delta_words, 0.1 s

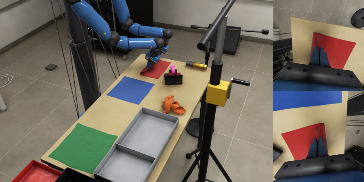R 25 1108 1752, -33 93 18, -82 -38 43, 8. L 94 1108 1889, -34 92 18, 82 38 -43, 7. Base. Camera 1165, -4 60 80, 100 6 0

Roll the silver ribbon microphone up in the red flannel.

R right 2 down 3 near 2 tipaway 1 tipleft 1 close 1 L right 3 down 4 near 1 tipaway 1 tipleft 1 close 2
